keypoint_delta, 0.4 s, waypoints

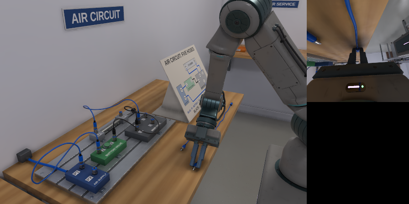R 137 500 624, -31 70 -64, 90 0 -43, 11. Base. Camera 516, 0 41 91, 100 0 0

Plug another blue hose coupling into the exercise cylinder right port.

R452405446569544532555545555 B500500500
